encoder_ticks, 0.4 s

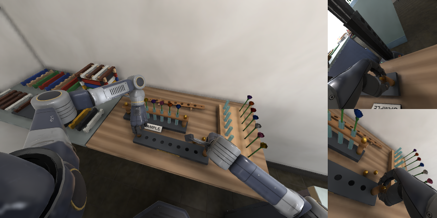R joints 41 45 -91 119 11 -101 72, 417 -99 83, 0 0 -100, 98 -17 0, 15, tips 10 32 124, 25 62 125, 6 62 125, -10 43 56, -22 42 51. L joints 43 80 -97 68 111 -106 -132, 431 249 84, 0 -1 -100, 94 35 0, 15, tips 20 -31 124, 22 -63 125, 5 -58 125, -10 -43 56, -22 -42 51. Torso joints 550. Base. Camera 111 21 632, 66 19 -73, 27 -96 0
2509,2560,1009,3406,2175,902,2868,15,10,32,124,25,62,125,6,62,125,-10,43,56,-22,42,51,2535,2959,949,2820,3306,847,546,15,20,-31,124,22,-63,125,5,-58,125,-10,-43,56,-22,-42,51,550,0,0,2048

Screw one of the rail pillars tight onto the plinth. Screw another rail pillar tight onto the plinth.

2639,2625,953,3429,2312,1110,2645,18,10,30,124,25,64,125,7,64,125,-10,43,56,-22,42,51,2617,2936,973,2855,3339,929,735,18,20,-28,124,22,-65,125,5,-61,125,-10,-43,57,-22,-42,51,551,0,0,2048
